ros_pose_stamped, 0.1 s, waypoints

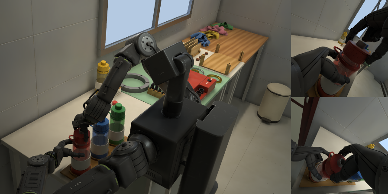R 345 119 995, 0 0 -100, 91 -42 0, 59, tips 10 3 104, 20 74 105, 5 75 105, -9 36 47, -18 35 43. L 349 124 924, -50 -81 -30, -85 52 0, 61, tips 12 -2 105, 20 -77 106, 6 -76 105, -9 -35 47, -18 -35 43. Base. Camera -254 817 1736, 39 -77 -51, -85 -52 13
right_pose: {position: {x: 0.3453, y: 0.1186, z: 0.9951}, orientation: {x: 0.844, y: 0.537, z: 0.001, w: 0.001}}
right_gripper: {position: 0.0591}
right_thumb: {thumb_x: 0.0105, thumb_y: 0.0030, thumb_z: 0.1043}
right_index: {index_x: 0.0204, index_y: 0.0742, index_z: 0.1051}
right_middle: {middle_x: 0.0053, middle_y: 0.0751, middle_z: 0.1052}
right_ring: {ring_x: -0.0086, ring_y: 0.0361, ring_z: 0.0474}
right_little: {little_x: -0.0182, little_y: 0.0347, little_z: 0.0433}
left_pose: {position: {x: 0.3489, y: 0.1238, z: 0.9236}, orientation: {x: 0.394, y: -0.705, z: 0.287, w: 0.515}}
left_gripper: {position: 0.0613}
left_thumb: {thumb_x: 0.0123, thumb_y: -0.0025, thumb_z: 0.1049}
left_index: {index_x: 0.0196, index_y: -0.0767, index_z: 0.1059}
left_middle: {middle_x: 0.0056, middle_y: -0.0761, middle_z: 0.1052}
left_ring: {ring_x: -0.0088, ring_y: -0.0351, ring_z: 0.0468}
left_little: {little_x: -0.0184, little_y: -0.0351, little_z: 0.0426}
base: {forward: 0.0000, left: 0.0000, turn_left: 0.000}

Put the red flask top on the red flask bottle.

right_pose: {position: {x: 0.3451, y: 0.1186, z: 0.9948}, orientation: {x: 0.722, y: 0.692, z: -0.003, w: 0.000}}
right_gripper: {position: 0.0710}
right_thumb: {thumb_x: 0.0115, thumb_y: -0.0030, thumb_z: 0.1043}
right_index: {index_x: 0.0204, index_y: 0.0807, index_z: 0.1052}
right_middle: {middle_x: 0.0053, middle_y: 0.0827, middle_z: 0.1053}
right_ring: {ring_x: -0.0086, ring_y: 0.0351, ring_z: 0.0514}
right_little: {little_x: -0.0182, little_y: 0.0337, little_z: 0.0463}
left_pose: {position: {x: 0.3490, y: 0.1228, z: 0.9226}, orientation: {x: 0.394, y: -0.705, z: 0.287, w: 0.514}}
left_gripper: {position: 0.0471}
left_thumb: {thumb_x: 0.0142, thumb_y: -0.0345, thumb_z: 0.1008}
left_index: {index_x: 0.0186, index_y: -0.0613, index_z: 0.1058}
left_middle: {middle_x: 0.0054, middle_y: -0.0618, middle_z: 0.1033}
left_ring: {ring_x: -0.0080, ring_y: -0.0344, ring_z: 0.0474}
left_little: {little_x: -0.0178, little_y: -0.0342, little_z: 0.0434}
base: {forward: -0.0004, left: -0.0002, turn_left: 0.000}
